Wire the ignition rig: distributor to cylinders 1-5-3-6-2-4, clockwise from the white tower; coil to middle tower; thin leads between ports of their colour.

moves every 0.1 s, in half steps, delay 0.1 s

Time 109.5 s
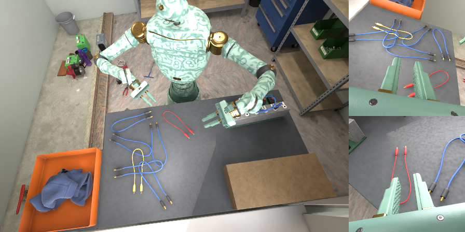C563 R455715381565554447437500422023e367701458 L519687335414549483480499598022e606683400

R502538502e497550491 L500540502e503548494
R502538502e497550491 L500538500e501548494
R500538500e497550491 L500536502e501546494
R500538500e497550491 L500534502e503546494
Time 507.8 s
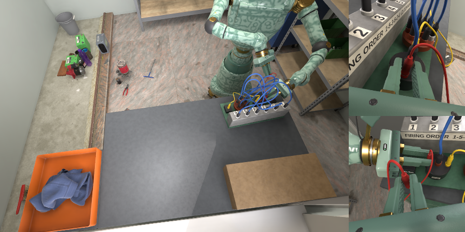C563 R629716423539567436415500448011e545679495 L624737398413536466464500593018e719714472

L517496507498500500500
R500502500 L538492515
R511516484496500497500 L561484525498500502500
R525534462492500497500 L578474532
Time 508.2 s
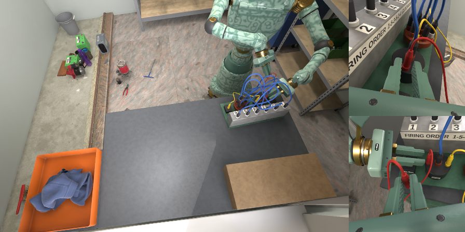C563 R630716422539566436415500448011e545679495 L629736400413536466463501593018e723713473

R537550441489500494500 L578452532500500500500
R543560426485500491500 L568428528
R538556432485500491500 L545420520
R532546447487500494500 L520420512
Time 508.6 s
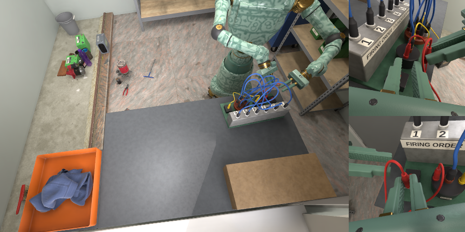C563 R638728408542559431415500448011e556690493 L645724406413535465463501593018e739707481

R520532465490500496500 L505434505
R511522482494500497500 L500454502
R505510493 L500474502
hold
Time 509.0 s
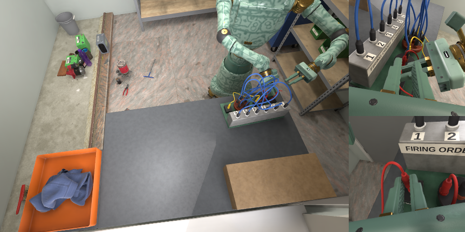C563 R642734401544554428415500448011e566697493 L647712407413535465463501593018e742700481

hold
hold
R500500500
R498502500
R498506498
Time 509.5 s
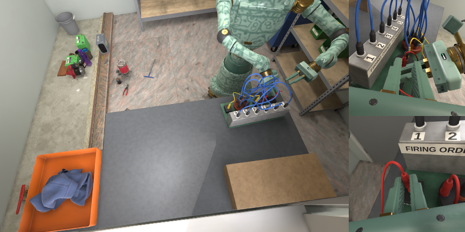C563 R642734401544554428415500447011e567697493 L647711407413535465463501593018e743700481

R498508498
R500508498
R500508500
R500510502
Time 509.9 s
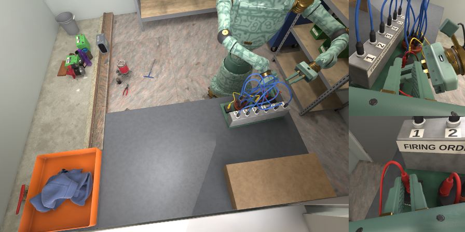C563 R642737400544554428415500447011e568698493 L647711407413535465463501593018e743700481

R498510502
R500510500
R498512502
R498514502502500500500
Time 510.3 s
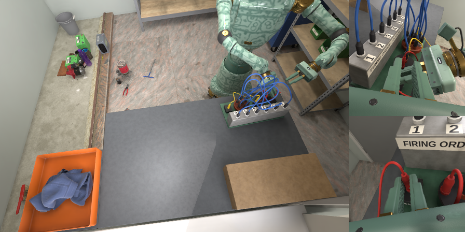C563 R642738401544553428415500447011e568700493 L647711407413535465463501593018e743700481

R498518502504500501500
R498518502506502503500
R498522502
R498526502508500503500
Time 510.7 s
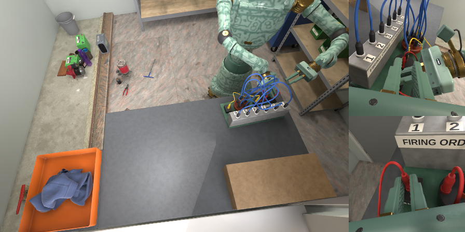C563 R642739401544553428415500448011e568700493 L647711408413535465463501593018e743700481

R498530502
R498532502509502506500
R497530504
R497536504509500506500
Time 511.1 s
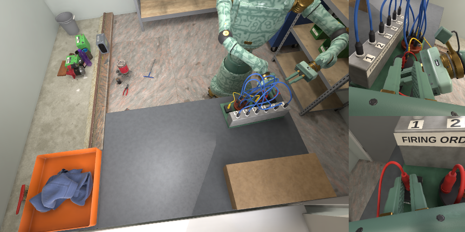C563 R642740400544554428415500448011e569701493 L647711408413535465463501593018e743700481

R497540504511500506500
R501502496500500500500
hold
hold
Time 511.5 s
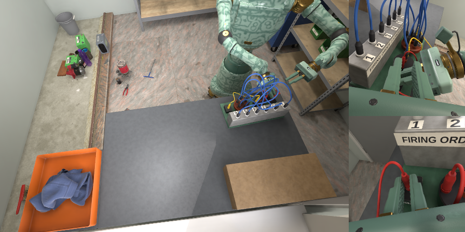C563 R642740400545554429415500447011e569701493 L647712407413535465463501593018e743700481

hold
hold
hold
R500500498
